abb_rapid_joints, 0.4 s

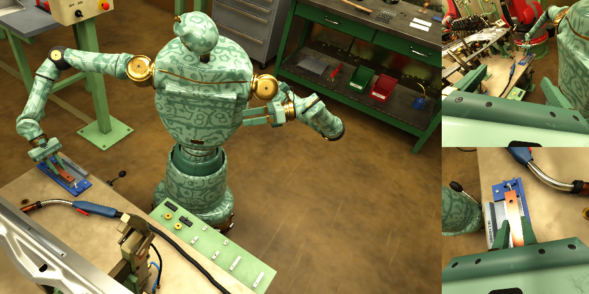R joints 67 97 -98 84 -43 59 -129, 357 -538 729, 31 53 -79, 86 -51 0, 24. L joints 48 66 3 135 -68 74 -69, 363 166 1129, 10 -95 -29, -91 3 -41, 110. Torso joints 207. Base. Camera 1219 66 1824, -71 3 -70, -7 99 11
T_ROB_R: MoveAbsJ [67.5,97.5,-97.8,84.4,-42.6,58.5,-128.5], vmax, fine, tool0;
T_ROB_R: g_MoveTo 23.6;
T_ROB_L: MoveAbsJ [48.2,66.3,2.7,135.1,-67.5,74.1,-68.6], vmax, fine, tool0;
T_ROB_L: g_MoveTo 110.0;
Set_torso [206.7];
Set_base [0.0,0.0,0.0];

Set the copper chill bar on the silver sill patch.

T_ROB_R: MoveAbsJ [67.4,97.1,-97.9,84.0,-42.4,58.6,-128.7], vmax, fine, tool0;
T_ROB_R: g_MoveTo 0.4;
T_ROB_L: MoveAbsJ [48.1,66.3,2.8,135.1,-67.5,74.2,-68.6], vmax, fine, tool0;
